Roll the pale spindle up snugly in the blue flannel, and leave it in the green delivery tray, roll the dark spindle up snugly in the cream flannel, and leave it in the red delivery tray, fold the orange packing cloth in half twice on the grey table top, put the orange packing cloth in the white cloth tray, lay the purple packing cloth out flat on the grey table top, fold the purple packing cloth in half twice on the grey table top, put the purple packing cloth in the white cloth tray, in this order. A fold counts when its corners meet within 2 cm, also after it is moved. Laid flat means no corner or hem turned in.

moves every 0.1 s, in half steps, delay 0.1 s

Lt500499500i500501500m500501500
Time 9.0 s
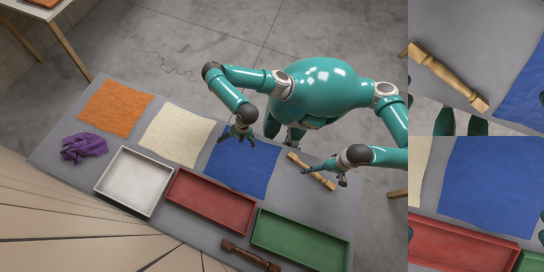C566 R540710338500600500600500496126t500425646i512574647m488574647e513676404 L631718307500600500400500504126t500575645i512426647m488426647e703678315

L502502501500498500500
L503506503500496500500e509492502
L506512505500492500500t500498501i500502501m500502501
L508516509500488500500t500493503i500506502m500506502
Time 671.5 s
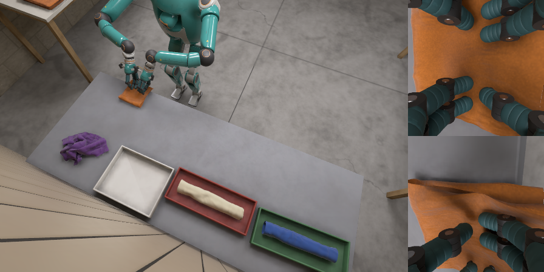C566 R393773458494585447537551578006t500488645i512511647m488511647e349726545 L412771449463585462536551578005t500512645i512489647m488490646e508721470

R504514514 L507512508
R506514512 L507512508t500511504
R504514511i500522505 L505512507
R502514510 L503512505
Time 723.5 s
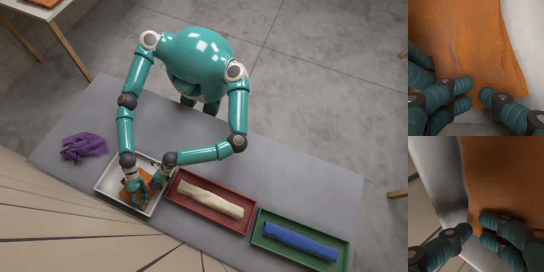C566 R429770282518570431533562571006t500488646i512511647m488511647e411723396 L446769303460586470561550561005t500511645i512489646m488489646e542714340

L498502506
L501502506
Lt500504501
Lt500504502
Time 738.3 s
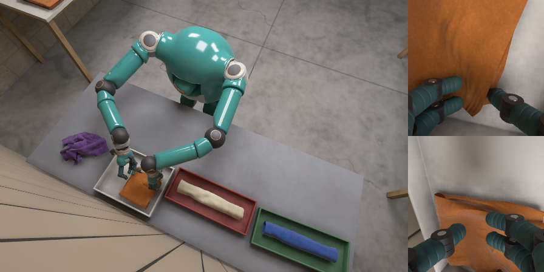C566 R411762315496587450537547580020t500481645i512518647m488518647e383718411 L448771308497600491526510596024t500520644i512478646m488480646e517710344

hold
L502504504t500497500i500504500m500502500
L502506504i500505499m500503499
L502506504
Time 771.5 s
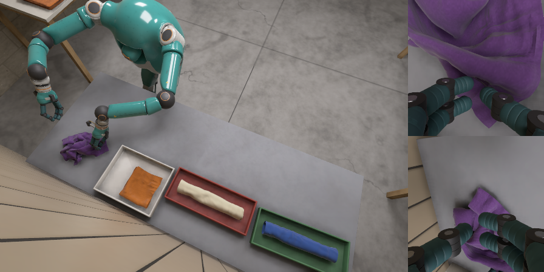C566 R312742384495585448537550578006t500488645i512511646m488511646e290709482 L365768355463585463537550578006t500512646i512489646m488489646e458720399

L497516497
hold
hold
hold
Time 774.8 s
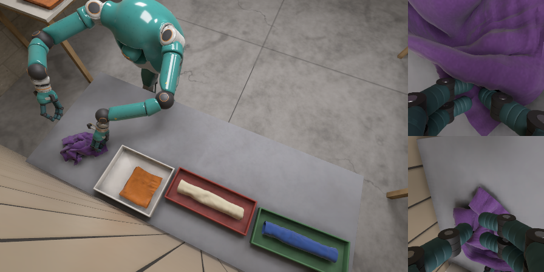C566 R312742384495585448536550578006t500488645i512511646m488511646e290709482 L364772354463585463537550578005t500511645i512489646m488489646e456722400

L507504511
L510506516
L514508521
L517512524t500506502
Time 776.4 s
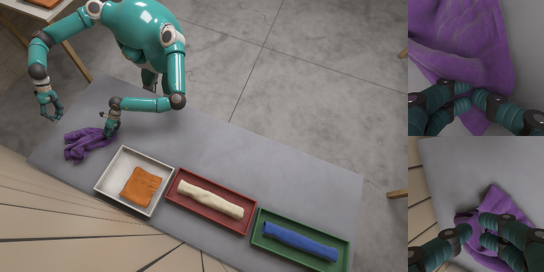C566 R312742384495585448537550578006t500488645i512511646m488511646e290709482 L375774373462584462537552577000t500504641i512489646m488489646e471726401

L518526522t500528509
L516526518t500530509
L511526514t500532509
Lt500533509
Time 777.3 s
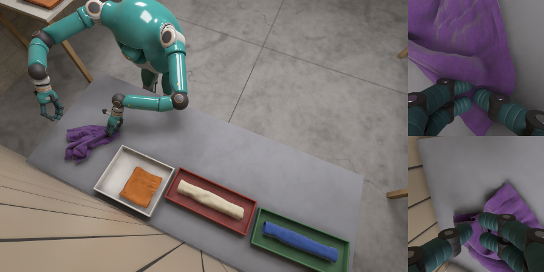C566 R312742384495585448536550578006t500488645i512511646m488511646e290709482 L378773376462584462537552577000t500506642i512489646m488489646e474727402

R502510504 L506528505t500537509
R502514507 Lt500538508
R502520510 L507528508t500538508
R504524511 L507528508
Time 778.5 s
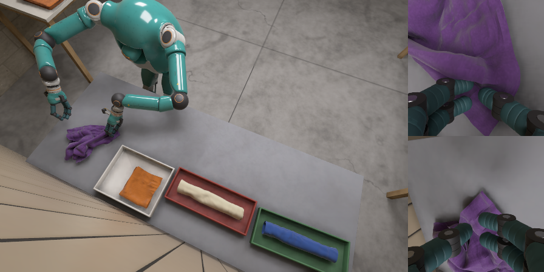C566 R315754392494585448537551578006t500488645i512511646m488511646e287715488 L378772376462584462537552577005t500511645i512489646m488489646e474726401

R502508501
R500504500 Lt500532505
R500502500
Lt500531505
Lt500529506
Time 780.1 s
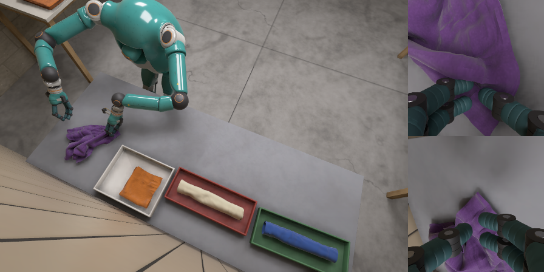C566 R316756392496585448536550579006t500488645i512511646m488511646e287716488 L378772377462584462537551577005t500511644i512489646m488489646e474726401

R509508476498490496500 Lt500524506
R510508472498488496500 L504522501
R511512470499486494500 L504520501
R510516472499484494500 Lt500523506
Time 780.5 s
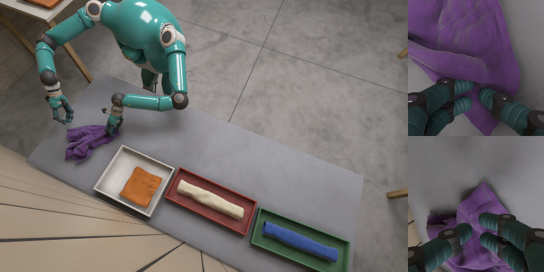C566 R318757387501585447532550581006t500488645i512511646m488511646e289717486 L378772377462584462537551578005t500511645i512489646m488489646e474726401

R507518475498484496500 L505520504
R505518478498484496500 Lt500522506
R505518481499486494500 L505518504
R503520484499488494500
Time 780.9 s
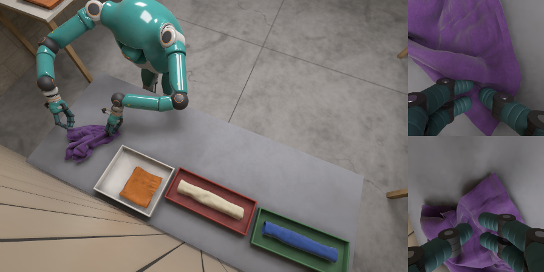C566 R320761381511584447523549584006t500488645i512511646m488511646e291719483 L378772377462584462537551578005t500511645i512489646m488489646e474726401

R500522487498492496500 Lt500521505
R499524489498496499500
R500526490 Lt500520505
R501528493
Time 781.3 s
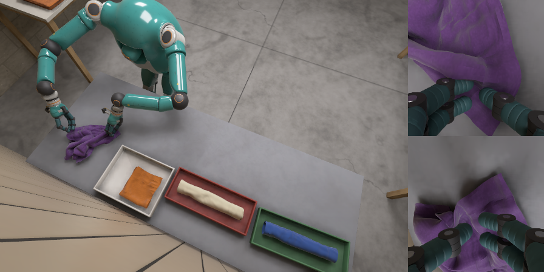C566 R320766379516583447520550585006t500488645i512511646m488511646e293721481 L378772377462585462537551578006t500512645i512489646m488489646e474726401

R499528494
R498522496 Lt500519505
R500514497
hold
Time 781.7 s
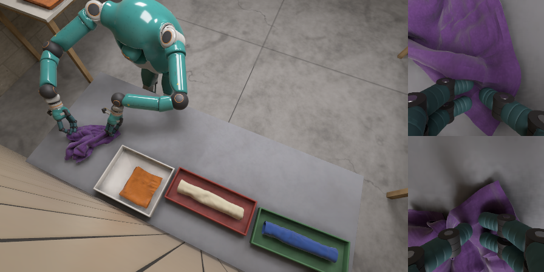C566 R320771378516583447520550585006t500488645i512511646m488511646e294724481 L378772377462585462537551578005t500512645i512489646m488489646e474726401

Lt500518505
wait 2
R498502499
Lt500517505
R500504500
hold
R501506498
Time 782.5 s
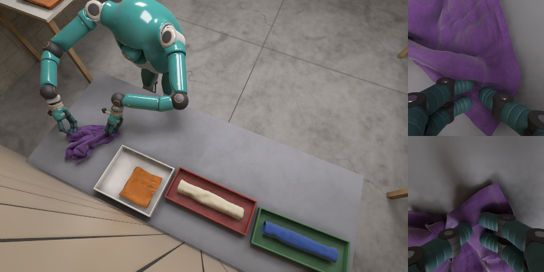C566 R320771378516583447520550585006t500488645i512511646m488511646e294724481 L378772377462585462537551578005t500511645i512489646m488489646e474726401

R500506497 Lt500517505
R500506500
R500506500 Lt500516505
hold
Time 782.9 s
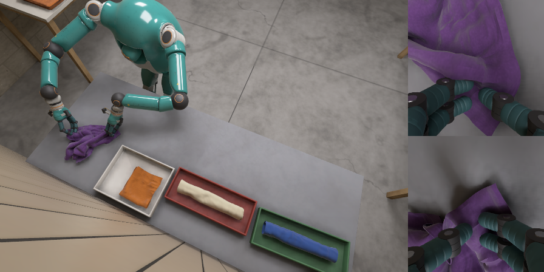C566 R320772378516583447520550585006t500488645i512511646m488511646e295725481 L378772377462585462537551578005t500511645i512489646m488489646e474726401

R498506499
R498506499 L504516501
R501506498
R501504498
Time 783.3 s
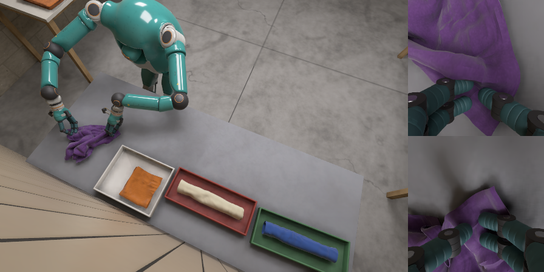C566 R320773378516583447520550585006t500488645i512511646m488511646e295725481 L378772377462585462537551578005t500511645i512489646m488489646e474726401

hold
R500504500 Lt500516505
Ri500501500
hold
Ri500502501
Ri500503501 Lt500515505
hold
L504514501
R500504497i500504501
Ri500504502 L504512501
R500506500 L504510501
R500506500i500504502
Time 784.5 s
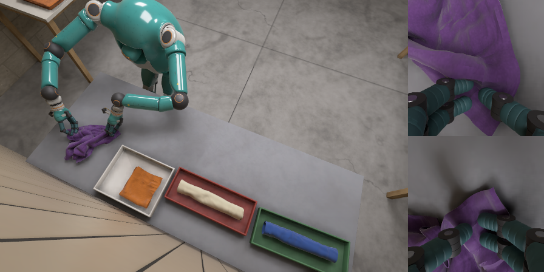C566 R320773378516583447520550585005t500488645i512510646m488511646e295725481 L378772377462585463537551578005t500511645i512489646m488489646e474726401

Ri500505502 L502510501
L502508501
R498508499i500506502
Ri500507503
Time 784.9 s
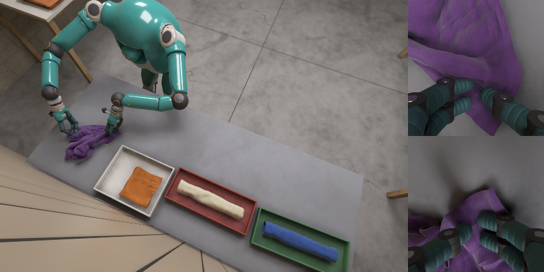C566 R320773378516583447520550585005t500488645i512509646m488511646e295725481 L378771377463585463537551578006t500513646i512489646m488489646e474725401

Lt500513504
Lt500512503
Ri500508503
R502508501 Lt500511503
R501508506500502500500 L502510501501498498500
R500508513501506498500i500509503 L503510503501496498500t500510503
R501506518501508498500 L503510503501496498500
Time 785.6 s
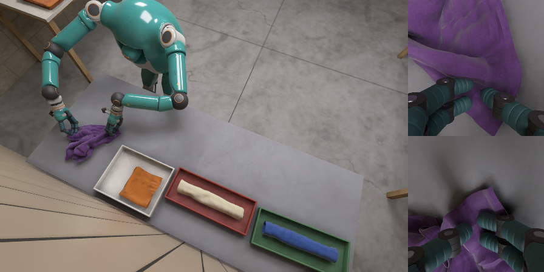C566 R320773378515583447520550584005t500488645i512509646m488511646e294725481 L378771377463585462537551578007t500513646i512489646m488489646e474725401

R501506524500510500500i500510504 L505510504501494498500
R503506528500512500500i500511504 L505510504501494498500t500509503
R502508532502512501500 L505510504501494498500
R503508531503512500500 L505508504501492498500
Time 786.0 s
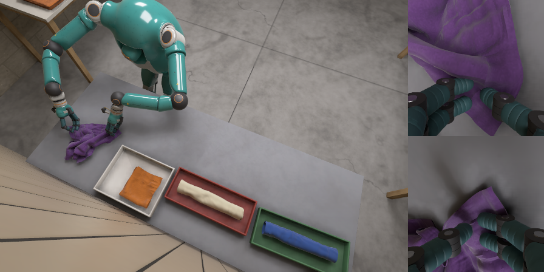C566 R320773384511583445527550582005t500488645i512510646m488511646e292726485 L379771378465585461533550580006t500513645i512489646m488489646e474726401

R503508531501512498500i500511503 L506508505501492498500t500509503
R505508532501514498500 L506508505501494498500t500508503
R506508531501514498500i500512503 L506508505500494500500
R507508529500512500500 L506508505500492500500
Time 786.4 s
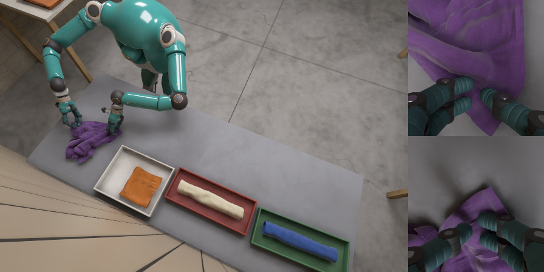C566 R321773390506583445535550579005t500488645i512510646m488511646e289726490 L380771378467585460530550581006t500512645i512489646m488489646e473726401

R508508532502512501500 L506508505501492498500
R509508530503512500500i500512504 L505508507501494498500t500508503
R507508529501512498500i500512504 L505508507501494498500
R509508530501512498500 L507508508501494498500
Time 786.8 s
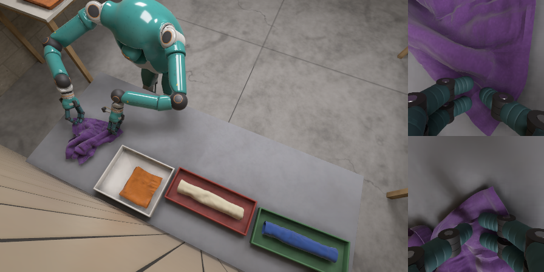C566 R323773396501583444541550576006t500488645i512510646m488511646e288727493 L381772379469585458525550583006t500512645i512489646m488489646e473727402

R509510530503512500500i500512504 L507508508501494498500t500508502
R510510529503512500500 L508508506500494500500
R512510530501512498500i500513504 L509508508500492500500
R512508530500512500500 L508506509501492498500
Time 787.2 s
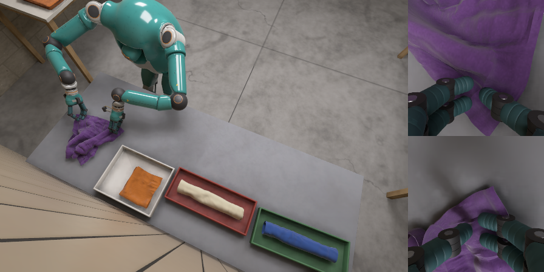C566 R325773402497583445548550572005t500488645i512510646m488511646e287728496 L382772381471585456521550584006t500512645i512489646m488489646e473728402

R510508529500512500500 L507506508501494498500t500507503
R510508526501512498500i500514504 L507506508501496498500
R508508522503510500500 L507506508500496500500
R507508516503506500500 L506506505500496500500
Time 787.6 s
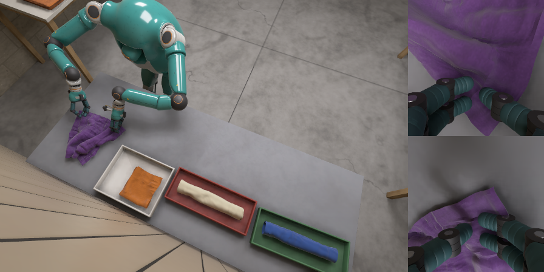C566 R327773407492583445554550568006t500488645i512510646m488511646e286730498 L383772382473585456518550585005t500512645i512489646m488489646e473728402

R505508509i500514504
R503508505501502498500
Ri500515504
hold
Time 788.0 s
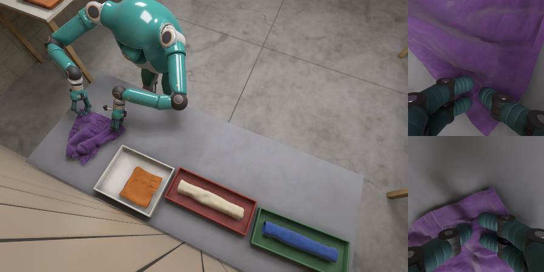C566 R328773409491583445555550567006t500488645i512510646m488511646e287730498 L384772383473585455517550585005t500512645i512489646m488489646e473729402

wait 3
B498500500
Ri500516504 B497500500
L502506501 B496500500
B495500500
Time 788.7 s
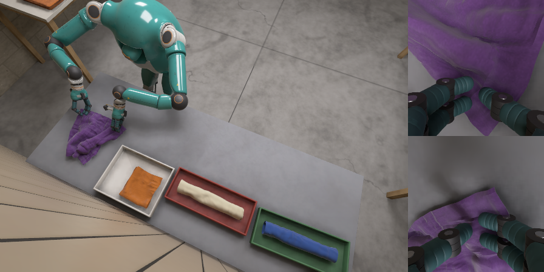C566 R328773410491583445555550567006t500488645i512511646m488511646e287730499 L384772384473585455517550585005t500512645i512489646m488489646e474729403

B494500500
B494500500
B493500500
B492500500
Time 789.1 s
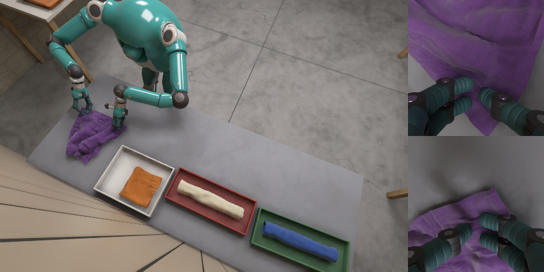C566 R329773412491583445555550567006t500488645i512511646m488511646e288730501 L385772386473585455517550585005t500511645i512489646m488489646e474729405

R500510503 B491500500
B490500500
B489500500
Lt500508502 B489500500
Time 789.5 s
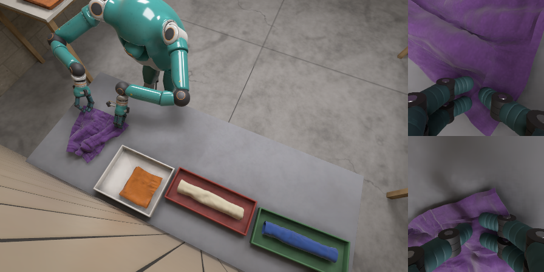C566 R331773415491583445555550567006t500488645i512511646m488511646e289730504 L387772389473585455517550585005t500511645i512489646m488489646e476729408

B488500500
B487500500
Ri500516505 B487500500
B486500500
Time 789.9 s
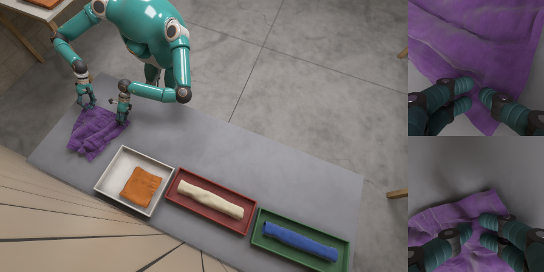C566 R333773420491583445555550567006t500488645i512511646m488511646e292730509 L389772394473585455517550585006t500512645i512489646m488489646e478729413

B486500500
Ri500517505 B485500499
Lt500507503 B484500499
B484500500
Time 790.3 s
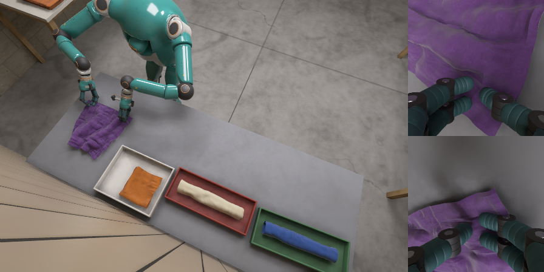C566 R335773425491583445555550567006t500488645i512511647m488511646e294730515 L391772399473585455517550585006t500512645i512489646m488489646e481729418

B484500500
B484500500
B483500500
B483500500
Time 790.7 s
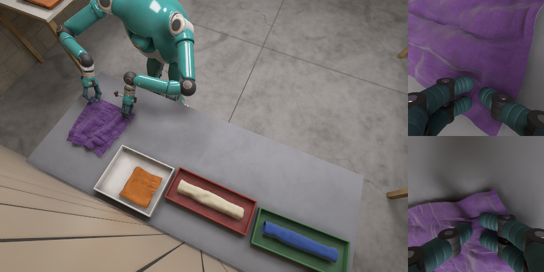C566 R338773432491583445555550567006t500488645i512511647m488511646e297730521 L394772406473585455517550585005t500512645i512489646m488489646e484729425

B483500500
B482500500
B482501500
B483501500
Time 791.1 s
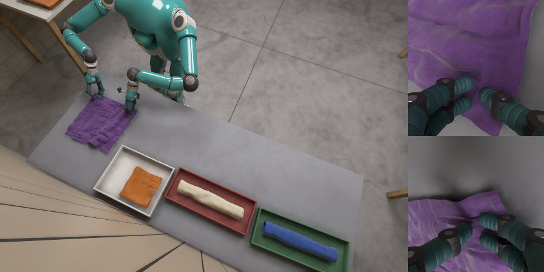C566 R341773438491583445555550567006t500488645i512511647m488511646e300730528 L397772412473585455517550585005t500511645i512489646m488489646e487729432

Ri500517504 B483500500
B483500500
B482500500
Ri500518504 B482500500
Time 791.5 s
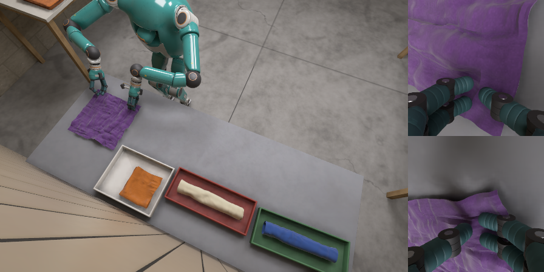C566 R345773446491583445555550567006t500488645i512511646m488511646e304730535 L401772420473585455517550585005t500511645i512489646m488489646e490729438

B483500500
B484500500
B484500500
B484500500
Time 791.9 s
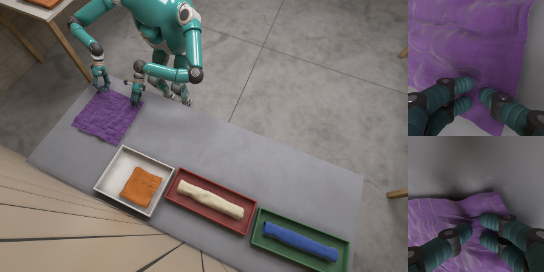C566 R348773452491583445555550567006t500488645i512511646m488511646e307730541 L404772426473585455517550585005t500511645i512489646m488489646e493729445

B484500500
B485500499
Ri500517505 B486500499
B486500500
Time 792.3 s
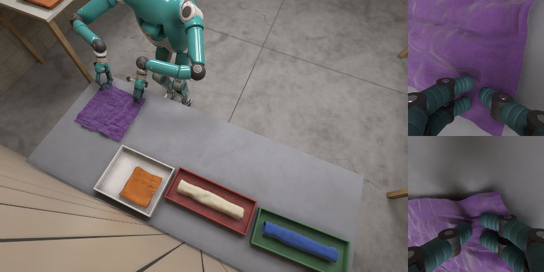C566 R351773459491583445555550567006t500488645i512512646m488511646e310730548 L407772433473585455517550585005t500511645i512489646m488489646e496729451

B486500500
B487500500
B488500500
B489500500
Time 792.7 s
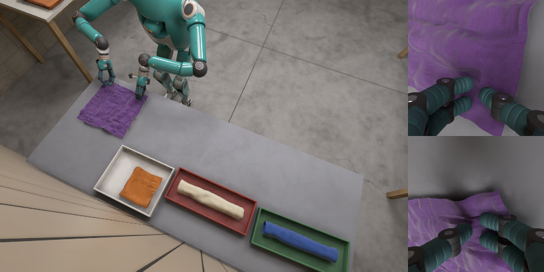C566 R353773464491583445555550567006t500488645i512512647m488511646e312730553 L409772438473585455517550585005t500512645i512489646m488489646e498729456

B490500500
Lt500508503 B490500500
B491500500
B492500500
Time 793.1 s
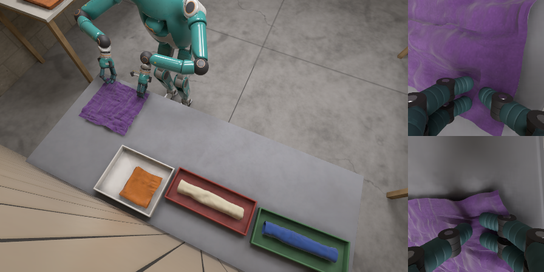C566 R355773468491583445555550567006t500488645i512511647m488511646e314730557 L411772442473585455517550585005t500511645i512489646m488489646e500729460

B493500500
B493500500
B494500500
B495500500
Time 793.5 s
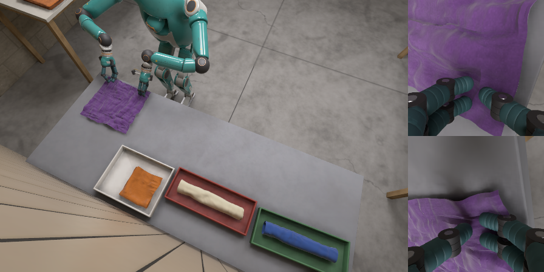C566 R356773471491583445555550567006t500488645i512511647m488511646e315730560 L412772445473585455517550585005t500512645i512489646m488489646e502729463

B497500500
B498500500
B498500500
Lt500508502
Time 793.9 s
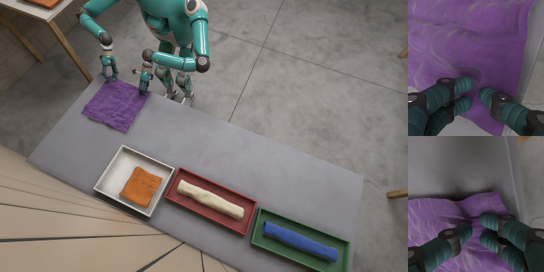C566 R357773472491583445555550567006t500488645i512511647m488511646e316730561 L413772446473585455517550585005t500512645i512489646m488489646e502729465

hold
hold
Lt500507502
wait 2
R500494500500500500500 L498494499
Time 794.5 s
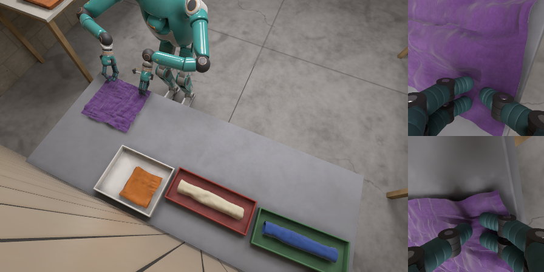C566 R357773472491583445555550567006t500488645i512511647m488511646e316730562 L413772446473585455517550585006t500512645i512489646m488489646e503729465

R500486500 L498486499
R500480500i500514503 L498476499t500505502
R500474500i500507501 L501470498499500502500t500498500
R500468500495498506500i500496499 L503470500493506502500t500495499
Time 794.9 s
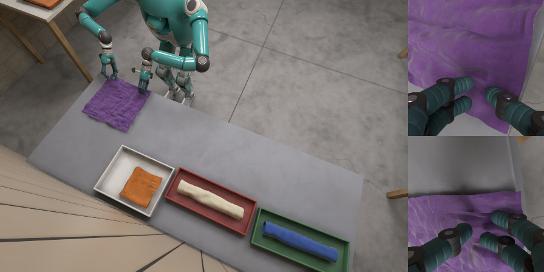C566 R357770472491583445555550567013t500488645i512526651m488511646e316728561 L413768446473585455517550585012t500518647i512489646m488489646e502727465

R500466500489494514500i500487497 L502472501486510504500t500495498
R497468500485492519500i500487496 L504474501482514506500t500496499
R496470499484492520500i500490497 L508476499482516506500
R493472499482492522500 L510480498481518508500
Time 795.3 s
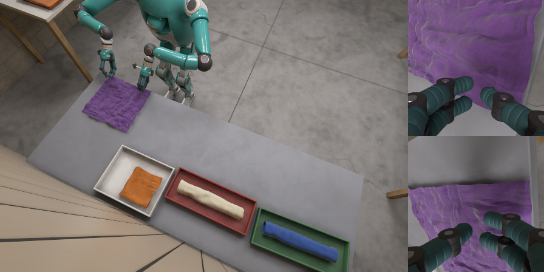C566 R356762472485577438547561564008t500488645i512515648m488511646e315726561 L414762446467579449522559578006t500513646i512489646m488489646e505725464

R491474498482492522500 L513484497481516508500
R490480497484492520500 L514488499482514506500
R490484497486492517500 L513492497483514505500
R491490498490494512500 L510498498488510506500
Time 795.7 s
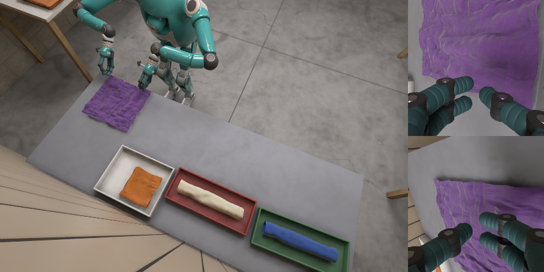C566 R354756471478566428532575558006t500488645i512511647m488511646e314724563 L416758446457570443527570566006t500512646i512489646m488489646e514724466

R496494499492496509500 L507498498492506504500
R497498500 L504500498496504502500
hold
hold
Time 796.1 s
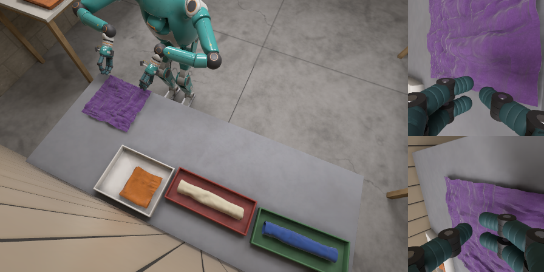C566 R353755471476561425526579556006t500488645i512511647m488511646e313724565 L417757445453566441529574560006t500512646i512489646m488489646e518723467

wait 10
R499500502
hold
hold
hold
hold
R507500498 L496500489
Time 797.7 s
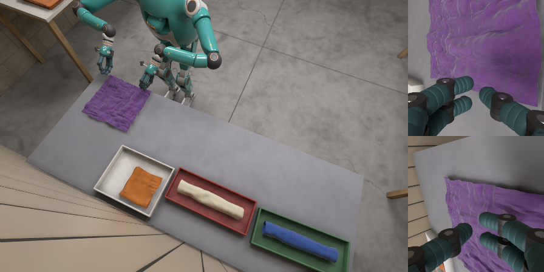C566 R353755471476561425526579556006t500488645i512511647m488511646e313724565 L417757445453566442529574561006t500512646i512489646m488489646e518723467

R515500497503498500500 L490500474501500498500e492488494
R524500496506496499500 L484498456504500498500
R531502494508494499500 L481498444505500497500
R540502491508492499500 L476500437505500497500
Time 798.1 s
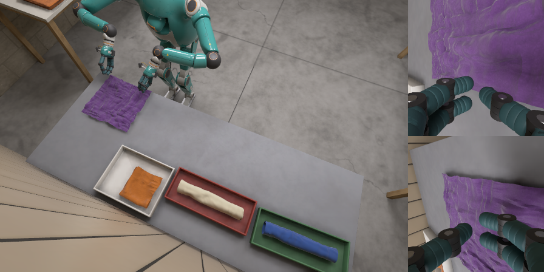C566 R355755471477562425526578557006t500488645i512511647m488511646e314724563 L416757441453567442529574561006t500512646i512489646m488489646e517722466

R546502488510492498500 L474500430508500496500
R550504486510492498500 L473498429508500496500
R551504485511492499500 L473498432508500496500
R552506483511490499500 L475500439507500498500e462486490
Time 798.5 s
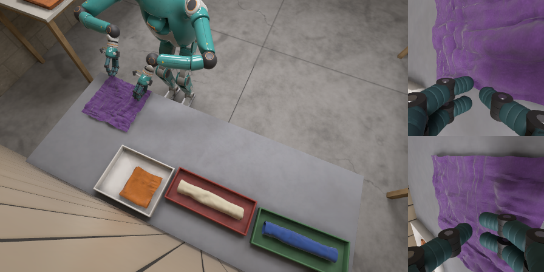C566 R366756468482568429523573564006t500488645i512511647m488511646e318724555 L410757425455571446531569566006t500512646i512489646m488489646e510720464

R552506480510490498500 L476498444505500497500
R554506477510492498500 L476500447505500497500
R557506474510492498500 L476502450
R562506471510492498500 L476504453
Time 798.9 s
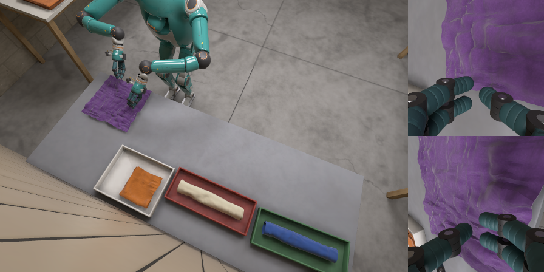C566 R377757464488574434520567571006t500488645i512511647m488511646e324725545 L405757413457575450533565569006t500512646i512489646m488489646e502717462

R566508469510492498500 L476508457
R570510467510492498500 L476512460
R572512465510492498500 L476514463
R570514467510490498500 L476516466
